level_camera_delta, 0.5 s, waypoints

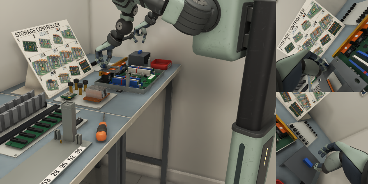R 17 344 1708, 0 100 1, -94 -1 35, 28, tips 13 19 104, 20 60 106, 5 59 105, -8 34 55. L -137 370 1294, 0 100 -1, 93 0 -36, 0, tips 12 -35 104, 17 -44 105, 1 -44 104, -11 -40 102. Base. Camera 481, 1 36 93, 100 -2 0

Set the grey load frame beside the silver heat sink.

R499500499500500500501t500500500i500500500m500500500r500500500 L445512405500500500500t505466478i499522488m503512494r500500500 B500500500
